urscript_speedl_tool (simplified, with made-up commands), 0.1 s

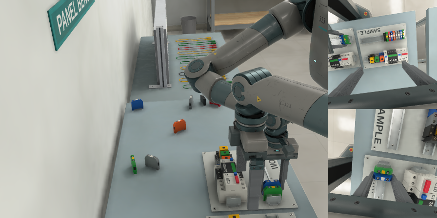R 293 788 917, 0 100 0, -100 0 0, 55. L 163 587 692, 0 100 0, 0 0 -100, 128. Base. Camera 834, -3 47 88, 100 6 0

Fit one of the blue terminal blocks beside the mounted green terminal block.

right: speedl(in_tool([0.002, 0.000, 0.050, 0.00, 0.00, 0.00]), a=5)
right: rq_move(166)
left: speedl(in_tool([0.000, 0.000, 0.000, 0.00, 0.00, 0.00]), a=5)
left: rq_move(0)
set_base([0.000, 0.000, 0.00])
